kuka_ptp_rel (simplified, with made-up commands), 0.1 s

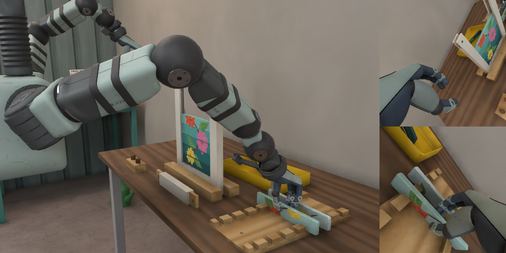R joints 122 39 20 88 17 2 -40, 601 -348 43, 0 -1 -100, 100 0 0, 20, tips 13 23 105, 20 55 105, 5 55 106, -8 34 55. L joints 167 50 51 101 72 -33 -58, 446 269 385, -1 0 -100, -94 34 1, 30, tips 13 -18 104, 20 -61 105, 5 -61 105, -8 -34 55. Torso joints 598. Base. Camera 20 -910 422, 47 86 -21, 87 -49 -3

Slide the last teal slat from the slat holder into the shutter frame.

R: PTP_REL {A1 -0.49, A2 -0.17, A3 0.10, A4 -0.43, A5 -0.21, A6 -0.04, A7 0.03}
R: GRIP(12.2)
R: SET_thumb({thumb_x 0.0, thumb_y 3.0, thumb_z 0.0})
R: SET_index({index_x 0.0, index_y -3.0, index_z 0.0})
R: SET_middle({middle_x 0.0, middle_y -3.0, middle_z 0.0})
L: GRIP(30.2)
